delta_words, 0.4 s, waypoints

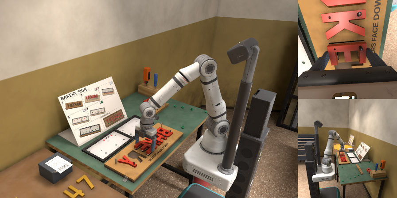R 29 892 1196, -1 100 0, 83 0 -56, 95. Base. Camera 1762, 3 45 89, 100 -6 0

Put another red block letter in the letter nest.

R left 1 down 2 away 2 tipaway 0 close 10 B500500500
